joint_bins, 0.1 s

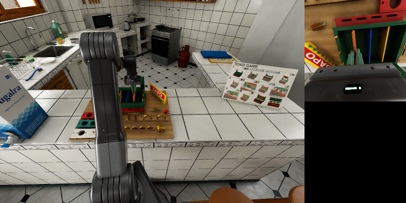R joints 25 46 66 0 68 6, 572 -305 134, 0 0 -100, 51 86 0, 5. Torso joints 538. Base. Head -32 42. Camera -97 -46 675, 63 -39 -67, -53 -85 0

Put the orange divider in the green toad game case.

128 128 129 128 127 128 0 128 128 128 128 128 128
